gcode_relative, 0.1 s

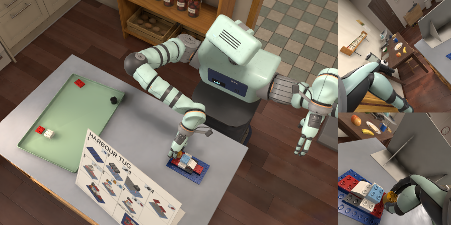R 514 -27 81, 0 -1 -100, 98 -21 0, 25, tips 13 20 104, 18 58 105, 4 58 105. L 370 331 336, 0 0 -100, -97 -26 0, 81, tips 13 10 103, 18 -89 104, 3 -90 105. Base. Camera 945 186 1199, -44 -26 -86, -51 86 0

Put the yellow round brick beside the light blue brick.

T1 G91 G1 X0.1 Y-0.5 Z-6.2 A0.0 B0.0 C0.0 S9.7
T1 M100 (thumb) 0.0 1.2 0.0
